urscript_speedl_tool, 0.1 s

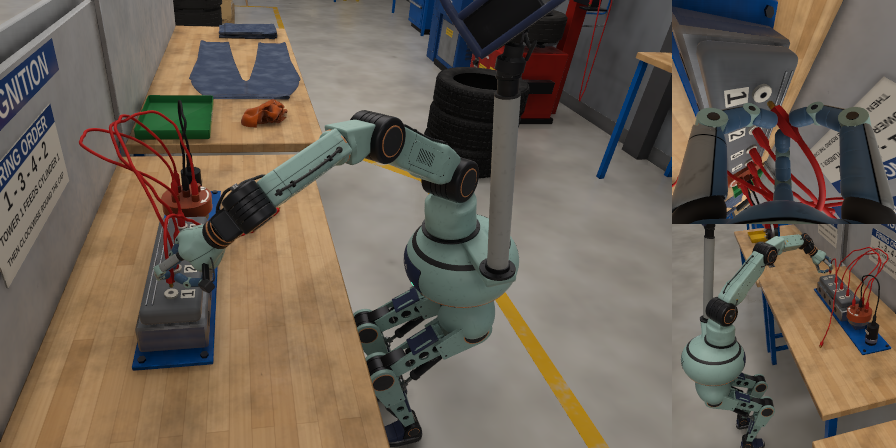R -294 660 812, -67 73 11, -72 -68 10, 16, tips 0 -17 131, 15 6 132, -14 6 132. Base. Camera 834, 3 54 84, 100 -6 0

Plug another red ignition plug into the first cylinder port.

speedl(in_tool([0.000, 0.000, 0.000, 0.00, 0.00, 0.00]), a=5)
rq_move(253)
set_thumb([0.000, 0.000, 0.000])
set_index([0.000, 0.000, 0.000])
set_middle([0.000, 0.000, 0.000])
set_base([0.000, 0.000, 0.00])
